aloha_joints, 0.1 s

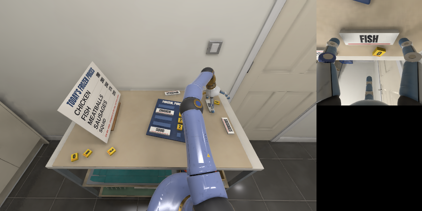R joints -9 75 -67 46 38 71 3, 682 -242 55, 0 -47 -88, 87 -43 23, 142, tips 0 -83 147, 71 41 146, -71 41 147. Torso joints 506. Base. Camera 21 152 682, 70 1 -71, 1 -100 0
[-0.164, 1.307, -1.166, 0.799, 0.663, 1.234, 0.051, 1.00, 0.000, -0.083, 0.147, 0.071, 0.041, 0.146, -0.071, 0.041, 0.147, 0.506, 0.000, 0.000, 0.000]

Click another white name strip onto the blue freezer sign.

[-0.168, 1.318, -1.160, 0.813, 0.665, 1.214, 0.054, 1.00, 0.000, -0.079, 0.147, 0.068, 0.039, 0.147, -0.068, 0.039, 0.148, 0.506, 0.000, 0.000, 0.000]
